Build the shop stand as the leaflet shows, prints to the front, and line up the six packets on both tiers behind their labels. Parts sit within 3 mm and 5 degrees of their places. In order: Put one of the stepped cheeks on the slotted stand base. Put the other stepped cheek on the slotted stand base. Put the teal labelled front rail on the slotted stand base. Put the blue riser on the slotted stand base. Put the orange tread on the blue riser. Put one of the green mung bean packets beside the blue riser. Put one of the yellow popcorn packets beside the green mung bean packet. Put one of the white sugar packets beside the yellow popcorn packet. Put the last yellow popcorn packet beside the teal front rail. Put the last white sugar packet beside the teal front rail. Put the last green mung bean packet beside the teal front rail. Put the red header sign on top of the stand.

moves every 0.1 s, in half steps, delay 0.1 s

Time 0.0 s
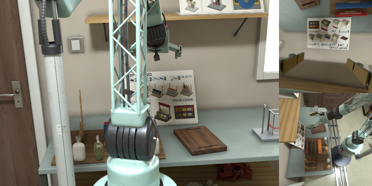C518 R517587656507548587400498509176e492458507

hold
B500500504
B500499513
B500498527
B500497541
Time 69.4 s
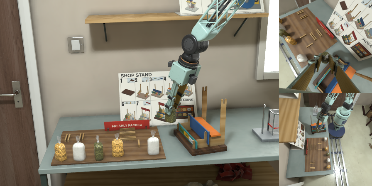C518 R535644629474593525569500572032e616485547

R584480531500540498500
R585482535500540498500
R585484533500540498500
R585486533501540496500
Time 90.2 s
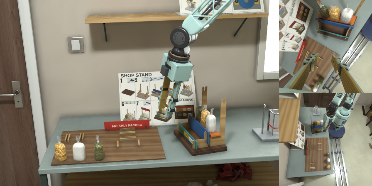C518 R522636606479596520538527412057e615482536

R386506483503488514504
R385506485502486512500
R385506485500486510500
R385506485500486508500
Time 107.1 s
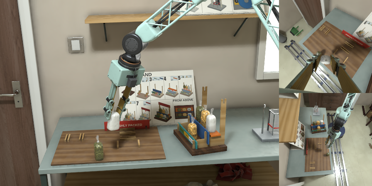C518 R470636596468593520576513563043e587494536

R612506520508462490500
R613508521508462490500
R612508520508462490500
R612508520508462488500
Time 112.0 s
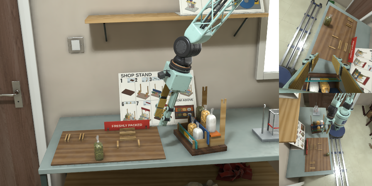C518 R516644603469594517476475594063e611484538

R381494480495494505500
R381494478493494506500
R381496476489494504500
R381496478486494503500
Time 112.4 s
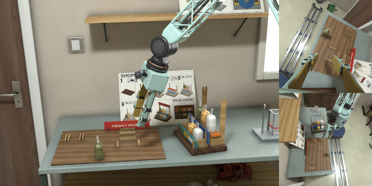C518 R492643599468594514474477594066e598489539

R381498480484494499500
R383504477481492498500
R385514479479492498500
R396526481477492499500
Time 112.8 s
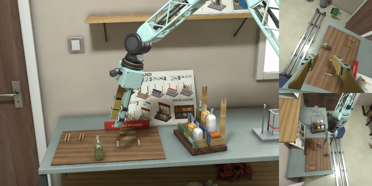C518 R468642594471596503470488595066e582499544

R425536485482496500500
R458538492488498502500
R485524495
hold
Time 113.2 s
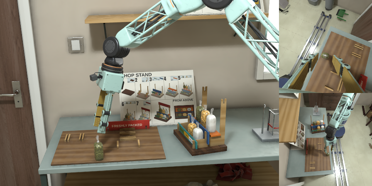C518 R452648591474596491467500594066e567512550

R502502502
hold
hold
hold
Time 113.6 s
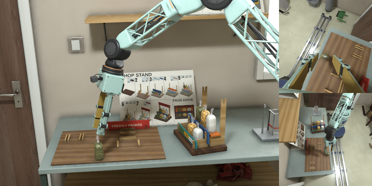C518 R452649591472596490467500594066e567512551

R498522498
R495546497
R491566496
R491568496
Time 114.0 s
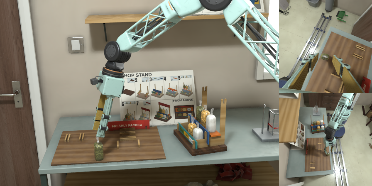C518 R451653591472596490467500594066e565514552

R491558498500500500500
R494548499
R496532499
R498524498
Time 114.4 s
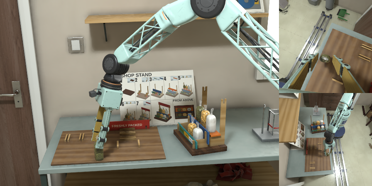C518 R449665590473596490466500594066e560520554

R500512498
hold
hold
R500500500500500500476
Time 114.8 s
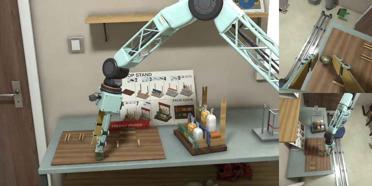C518 R449669590473596490467500594066e559521554

hold
hold
hold
hold
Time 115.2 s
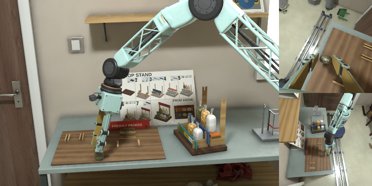C518 R449669590473596490467500594057e559521554

hold
hold
hold
R509474506502502502500
R523450514504502501500
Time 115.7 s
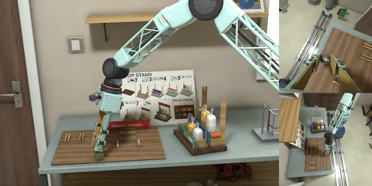C518 R449669590473596490467500594043e559521554

R552438526511504504500
R578452539515504505500
R595462546517504505500
R598470549515504503500
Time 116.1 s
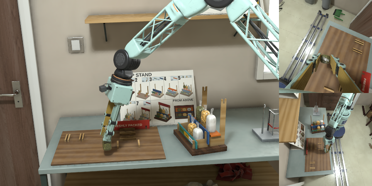C518 R461658596469595499469491595043e569511551

R598480549513506501500
R600482551510506500500
R600480551510504498500
R598482549507504496500
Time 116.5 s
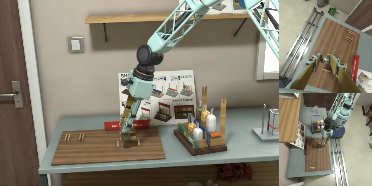C518 R482653606465594508473482595043e585500550

R598484549505504495500
R600486549503504495500
R598486549
R600484551501502494500
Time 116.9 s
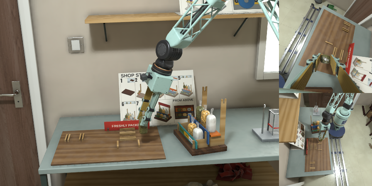C518 R502650616466593511475479595043e598493551

R600484551497502495500
R600486551495502495500
R600486551492502493500
R600488549491502494500
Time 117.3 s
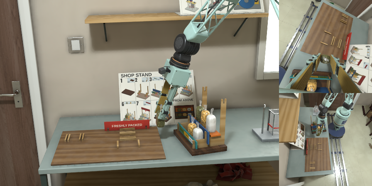C518 R523647626467594510476482595043e610489554

R600490549488502492500
R600494551484502493500
R594506548482500493500
R585518544480500494500
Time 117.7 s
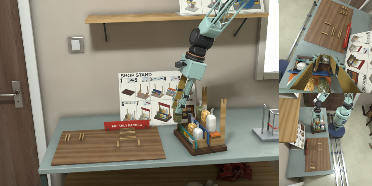C518 R543645636469595501477491597043e620488560

R557530529487500495500
R530536516493500495500
R509524504
hold
